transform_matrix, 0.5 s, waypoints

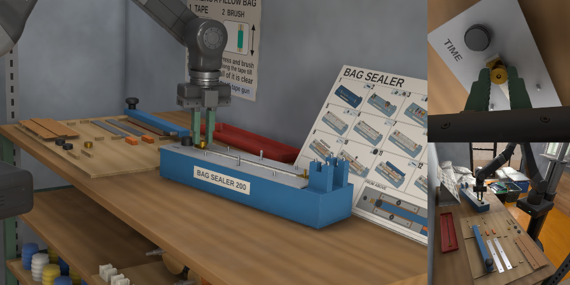R 519 -256 100, 0 0 -100, 90 -43 0, 19. Base. Camera -607 -1275 461, 73 64 -24, 67 -75 4
matrix: 0.432 0.902 -0.001 0.519 0.902 -0.432 -0.002 -0.256 -0.002 0.000 -1.000 0.100; gripper: 0.019
base: 0.000 0.000 0.000

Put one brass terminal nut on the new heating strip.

matrix: 1.000 0.004 -0.002 0.519 0.004 -1.000 0.001 -0.255 -0.002 -0.001 -1.000 0.099; gripper: 0.000
